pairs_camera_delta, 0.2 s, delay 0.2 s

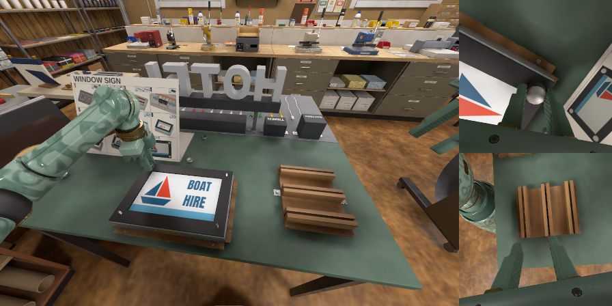R 365 -26 278, -44 64 63, 0 -70 72, 35. L -266 36 506, -1 71 70, -15 -69 70, 25. Base. Head 0 44. Camera 449, 0 -72 -70

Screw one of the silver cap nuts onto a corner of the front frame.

R: position x=-1 y=+0 z=-1 | L: position x=-2 y=+2 z=+1 rotation rx=-0.5 ry=+15.5 rz=+15.5 grip=+15 | base forward=+0 left=+0 turn_left=+0.0
